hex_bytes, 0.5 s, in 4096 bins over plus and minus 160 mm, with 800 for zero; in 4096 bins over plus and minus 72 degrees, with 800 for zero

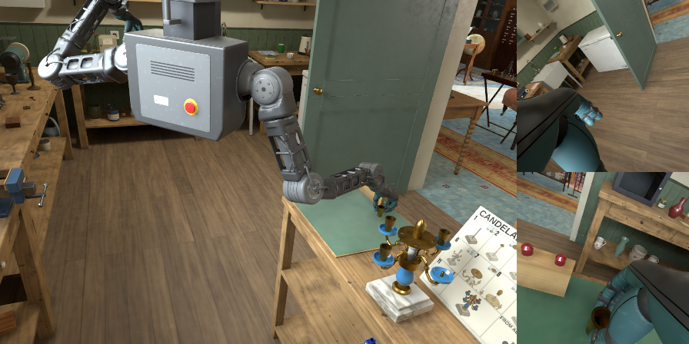R 549 813 1316, -2 98 18, 100 1 10, 23, tips 15 27 125, 24 65 126, 6 66 126, -10 40 66. L -498 290 1666, 0 100 0, -43 0 -90, 96, tips 15 12 123, 21 -106 124, 4 -106 125, -13 -107 122. Base. Camera 861, 3 46 89, 100 -6 0

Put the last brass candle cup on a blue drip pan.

800800800800800800EF880B87A7D47F97D07ED8007DF7EE8008007D8800800800800800800000800800800800800800800800800800800800800800800
